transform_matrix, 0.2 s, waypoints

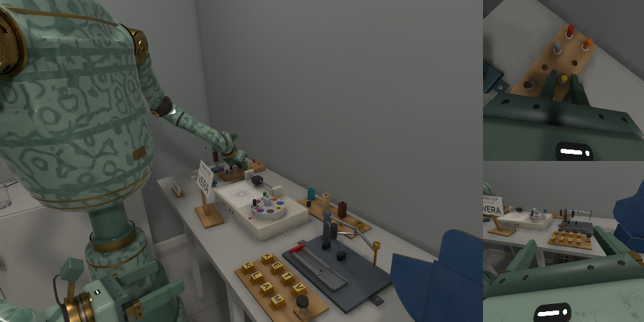R 298 -256 175, 65 76 -8, 75 -61 25, 110. L 286 603 45, 27 57 -78, 90 -44 -1, 26. Base. Camera 543 -630 543, -19 92 -35, 98 18 -8
right matrix: -0.143 0.750 0.646 0.298 0.222 -0.612 0.759 -0.256 0.964 0.252 -0.079 0.175; gripper: 0.110
left matrix: 0.347 0.897 0.274 0.286 0.696 -0.442 0.566 0.603 0.629 -0.006 -0.778 0.045; gripper: 0.026
base: 0.000 0.000 0.000

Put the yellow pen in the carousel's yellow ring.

right matrix: -0.144 0.749 0.646 0.298 0.222 -0.612 0.759 -0.256 0.964 0.252 -0.079 0.175
left matrix: 0.347 0.897 0.274 0.287 0.696 -0.442 0.565 0.602 0.628 -0.005 -0.778 0.045; gripper: 0.000
